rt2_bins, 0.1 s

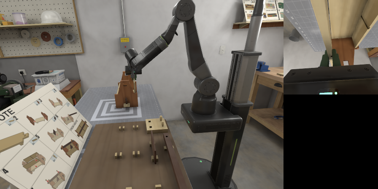R 504 -213 158, 1 -62 -78, 100 2 0, 9. Base. Camera 479 835 453, -2 -93 -38, -100 4 -5

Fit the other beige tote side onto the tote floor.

0 128 128 127 128 128 128 255 128 128 128
